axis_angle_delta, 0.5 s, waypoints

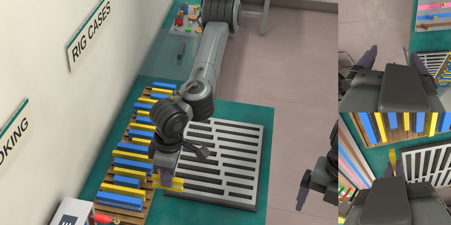R 422 -166 94, 0 0 -100, -97 -26 0, 11. L 449 208 228, 0 0 -100, 0 -100 0, 94. Base. Camera 1081 187 953, -67 -36 -65, -48 88 1

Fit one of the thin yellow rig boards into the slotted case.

right position: -13.9 12.1 -0.4; rotation: -0.01 0.01 1.00 0.5; gripper: 0.0
base: 0.0 0.0 0.0
